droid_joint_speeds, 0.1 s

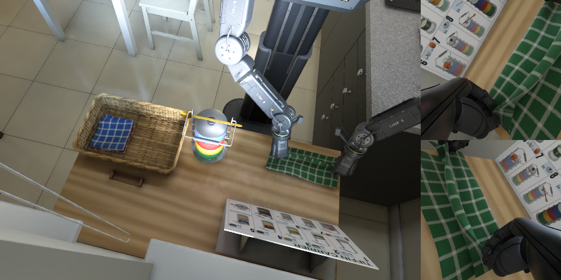R joints 21 4 -77 61 4 -47 52, 351 48 40, -22 -10 -97, 89 40 -24, 0, tips 13 38 102, 19 46 104, 4 46 103, -8 36 47, -18 35 43. L joints 50 43 -124 79 -2 -30 96, 372 278 50, -17 17 -97, -94 28 21, 0, tips 13 -35 102, 19 -46 105, 5 -46 103, -8 -36 47, -18 -35 43. Torso joints 942. Base. Camera 839 -158 1069, -42 -6 -91, -22 97 4

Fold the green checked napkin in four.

[0.02, -0.04, 0.00, -0.10, 0.01, 0.06, -0.01, 1.00, 0.000, 0.000, 0.000, 0.000, 0.000, 0.000, 0.000, 0.000, 0.000, 0.000, 0.000, 0.000, 0.000, 0.000, 0.000, 0.02, -0.06, -0.05, -0.09, 0.00, 0.05, 0.06, 1.00, 0.000, 0.000, 0.000, 0.000, 0.000, 0.000, 0.000, 0.000, 0.000, 0.000, 0.000, 0.000, 0.000, 0.000, 0.000, -0.008, 0.000, 0.000, 0.00]
